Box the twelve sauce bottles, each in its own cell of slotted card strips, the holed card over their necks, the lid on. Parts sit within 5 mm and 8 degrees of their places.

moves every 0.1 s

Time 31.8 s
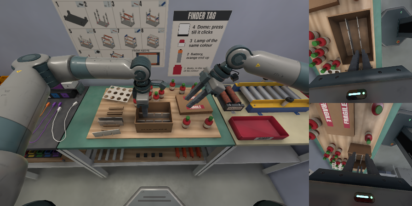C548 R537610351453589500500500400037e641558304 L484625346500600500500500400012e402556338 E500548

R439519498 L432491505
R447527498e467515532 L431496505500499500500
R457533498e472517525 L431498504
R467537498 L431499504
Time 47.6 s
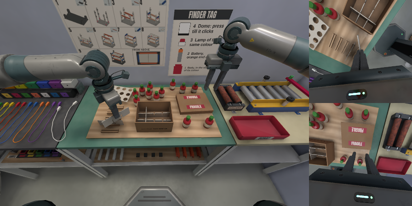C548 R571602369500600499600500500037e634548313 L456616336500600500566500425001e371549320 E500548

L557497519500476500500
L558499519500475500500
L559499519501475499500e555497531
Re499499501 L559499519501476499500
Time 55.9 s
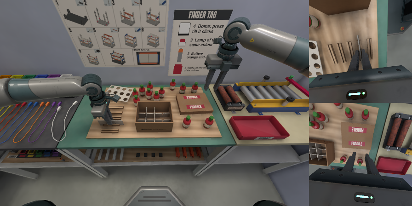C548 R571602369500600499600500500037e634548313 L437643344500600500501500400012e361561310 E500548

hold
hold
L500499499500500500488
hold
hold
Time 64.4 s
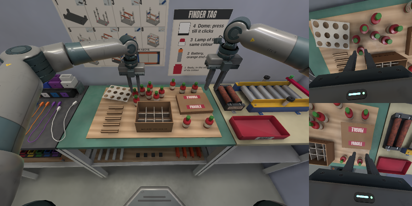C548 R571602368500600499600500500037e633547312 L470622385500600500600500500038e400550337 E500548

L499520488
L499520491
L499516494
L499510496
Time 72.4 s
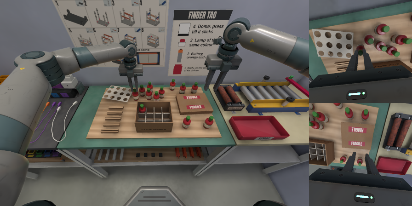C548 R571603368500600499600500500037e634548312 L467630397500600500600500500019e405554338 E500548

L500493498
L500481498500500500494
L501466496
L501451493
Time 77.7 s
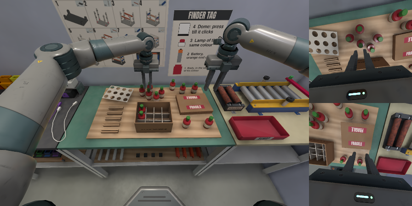C548 R571603368500600499600500500037e633547312 L489622395500600499600500500023e420550342 E500548

L504502531
L502501519
hold
L500500503
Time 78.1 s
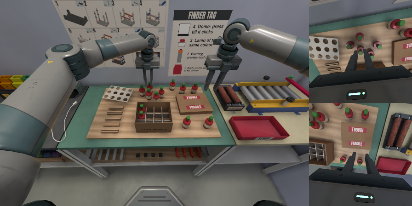C548 R571603368500600499600500500037e633547312 L490622402500600500600500500023e427551343 E500548

hold
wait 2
L499503496500500500515
L498507492
L498515489e495507499
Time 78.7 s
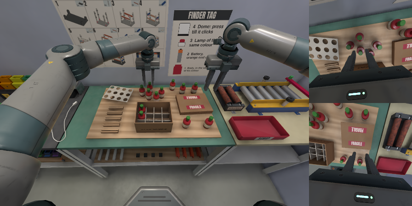C548 R571603368500600499600500500037e633547312 L490623401500600500600500500038e427551343 E500548

L498520487
L498520490
L499516494
L499509497
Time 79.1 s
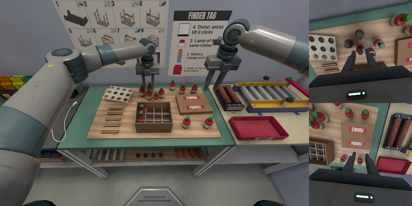C548 R571603368500600499600500500037e634548312 L489630399500600500600500500038e425554343 E500548

L499505498
hold
hold
L499499499
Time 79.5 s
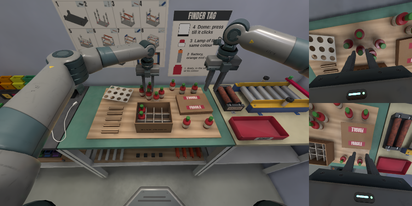C548 R571603368500600499600500500037e634548312 L489631398500600500600500500038e425555343 E500548

hold
L499499499500500500477
hold
hold
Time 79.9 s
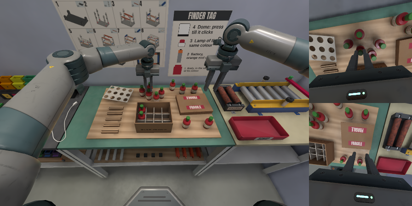C548 R571603368500600499600500500037e634548312 L489631398500600500600500500020e425555343 E500548

hold
L499497499
L499487498500500500493
L499473498500500500504
L499457494
L497446488e494470499
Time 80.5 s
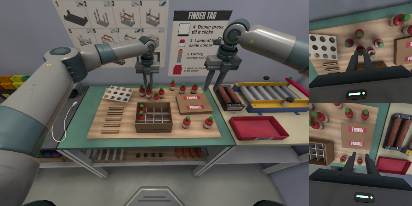C548 R571603368500600499600500500037e634548312 L489625398500600500600500500020e424552342 E500548

L496442477e485467496
L494445466e478468494
L493456453e471475492
L491468443e467483491
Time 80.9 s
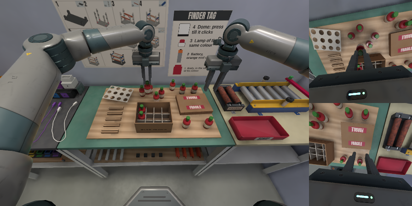C548 R571603368500600499600500500037e634548312 L488608389500600501600500500020e417542341 E500548

L490481436e465490490
L489490432e467493490
L489496431e469496490
L489498430e471497490
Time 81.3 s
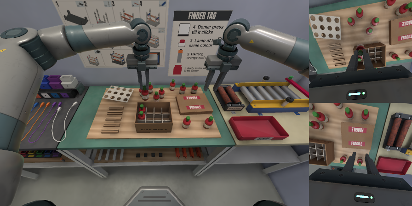C548 R571603368500600499600500500037e634548312 L485604369500600501600500500020e406538338 E500548

L489500431e476498491
L490500433
L491501440
L492501449
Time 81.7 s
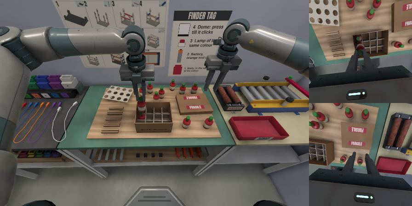C548 R571603368500600499600500500037e634548312 L482604349500600501600500500020e399537335 E500548

L494502462
L496502474
L498502485
L498501492
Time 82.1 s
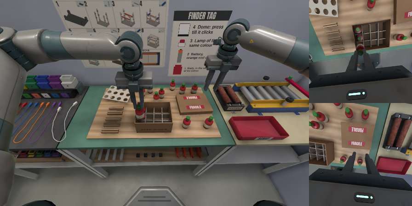C548 R571603368500600499600500500037e634548312 L481604339500600500600500500020e396537334 E500548

hold
hold
hold
L499505499
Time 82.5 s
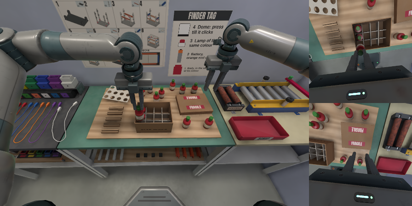C548 R571603368500600499600500500037e634548312 L481605339500600500600500500020e396537334 E500548

L499513499
L499525499
L499535499
L499542499
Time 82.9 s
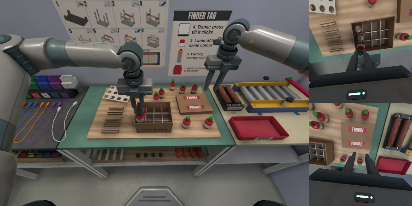C548 R571603368500600499600500500037e634548312 L481613339500600500600500500020e396541335 E500548

L499545499
L499542498e500527502
Re499502501 L499536498e500522502
L500527498e501515501
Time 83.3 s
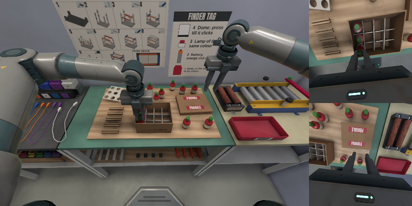C548 R571604368500600500600500500037e634548312 L481627339500600500600500500020e396551335 E500548

L500519499
L500510499
hold
hold
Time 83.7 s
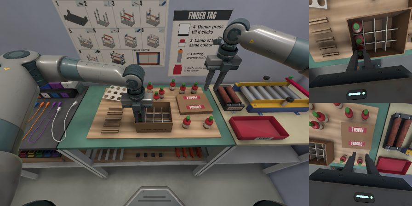C548 R571603368500600499600500500037e634548312 L481630339500600500600500500020e397552335 E500548

hold
hold
L500499499501500500510
L500499499501500500503
L499493499
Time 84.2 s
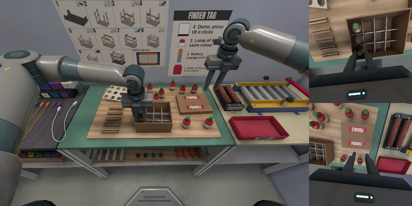C548 R571603368500600499600500500037e634548312 L481630339500600500600500500024e397552335 E500548

L499483499
L499476510
L498476528
L497481546
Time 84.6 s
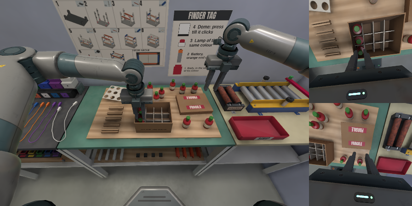C548 R571603368500600499600500500037e634548312 L481624342500600501600500500023e397549335 E500548

L496489558
L496494564
L496497567e515499506
L496498567
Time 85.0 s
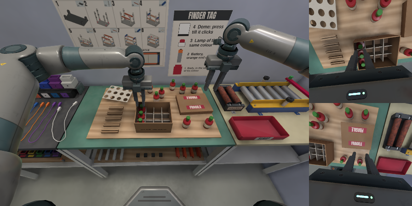C548 R571603368500600499600500500037e634548312 L480622361500600500600500500023e399548336 E500548

L496498568
L496499568
L496499568
L496500567
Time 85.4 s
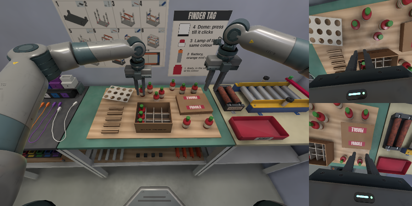C548 R571603368500600500600500500037e634548312 L479621383500600499600500500023e406549339 E500548

L495500566501500500500e539504510
L496500561e543503510
L496500553e543502509
L497501542
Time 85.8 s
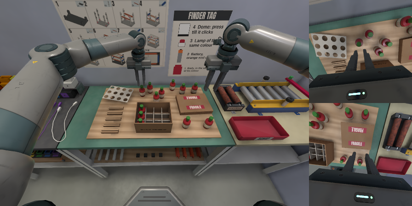C548 R571603368500600499600500500037e634548312 L478622402500600499600500500023e418550342 E500548

L497502529
L498502518
hold
hold
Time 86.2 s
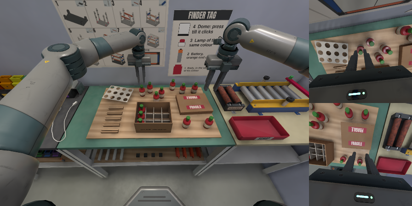C548 R571603368500600499600500500037e633548312 L478622410500600499600500500023e425550343 E500548

hold
L499499499
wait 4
L498498499
hold
hold
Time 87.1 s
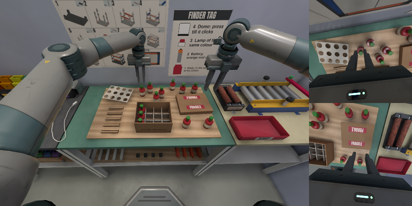C548 R571603368500600499600500500037e634548312 L477622411500600500600500500023e425550343 E500548

L499502495500500500515
L499507492
L498515489
L498521488
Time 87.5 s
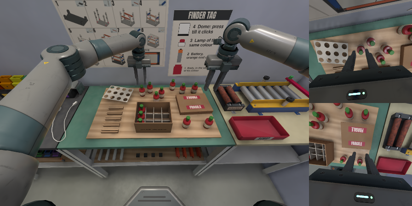C548 R571603368500600499600500500037e633548312 L477625409500600500600500500038e424551343 E500548

L498521490
L500517493
hold
L499504498
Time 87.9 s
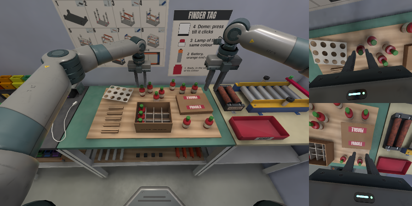C548 R571603368500600499600500500037e634548312 L477630407500600500600500500038e422555342 E500548

hold
hold
hold
L499499498500500499477
hold
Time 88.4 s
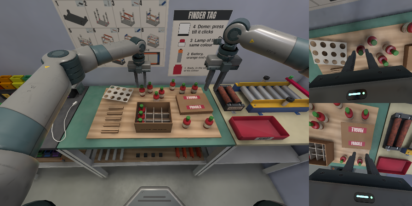C548 R571603368500600499600500500037e634548312 L477631407500600500600500500025e422555342 E500548

hold
hold
L499497499
L499487499500500500494
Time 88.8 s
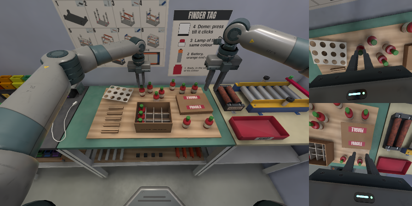C548 R571603368500600499600500500037e634548312 L477630407500600500600500500019e421555342 E500548

L500474498
L501458494
L502447489e499470500
L505443479
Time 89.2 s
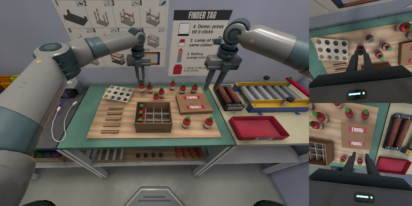C548 R571603368500600499600500500037e634548312 L478618405500600500600500500019e420550342 E500548

L509446469
L513457457
L516468448
L518480441e484487495
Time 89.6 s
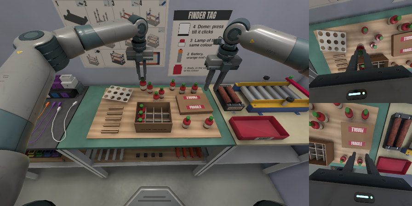C548 R571603368500600499600500500037e634548312 L482605393500600501600500500019e415541340 E500548

L519490437e487491496
L519495437
L518499438
L516500445
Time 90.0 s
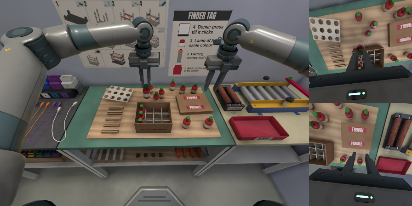C548 R571603368500600499600500500037e634548312 L488604374500600501600500500019e410538339 E500548

L513501454
L510502466
L507502476
L504502486
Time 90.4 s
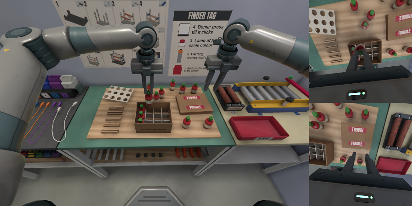C548 R571603368500600499600500500037e634548312 L492604363500600500600500500019e410538339 E500548

hold
hold
hold
hold
L499505498
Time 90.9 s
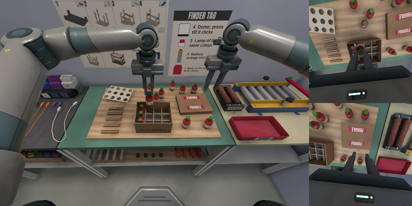C548 R571603368500600499600500500037e634548312 L492605362500600500600500500019e410539339 E500548

L498512498
L498525498
L498535499e500520502
L499543499e500524502
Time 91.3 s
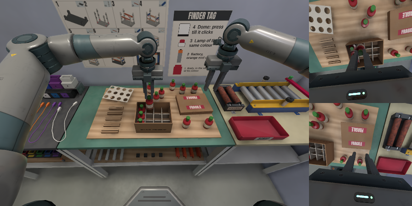C548 R571603368500600499600500500037e634548312 L492613362500600500600500500019e410542339 E500548

L499545499e502524502
L499542499e503525502
L499536499
L499526499
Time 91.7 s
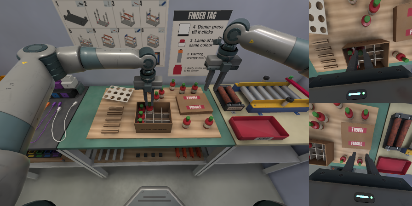C548 R571603368500600499600500500037e634548312 L492626362500600500600500500019e410550340 E500548

L499519498
hold
hold
L499501499
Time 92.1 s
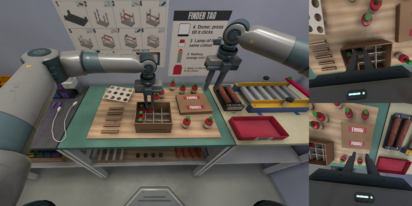C548 R571603368500600499600500500037e634548312 L492630362500600500600500500019e410553340 E500548

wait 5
L499500499
hold
hold
L499500499500500500519
hold
hold
hold
hold
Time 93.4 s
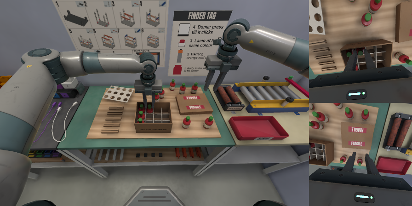C548 R571603368500600499600500500037e633548312 L492630362500600500600500500038e410553340 E500548

hold
hold
hold
L499493499
L499482499
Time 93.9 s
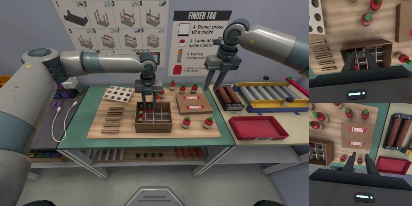C548 R571603368500600499600500500037e634548312 L492629362500600500600500500038e410553340 E500548

L499475511
L499476531
L499482551
L498488564e525497506
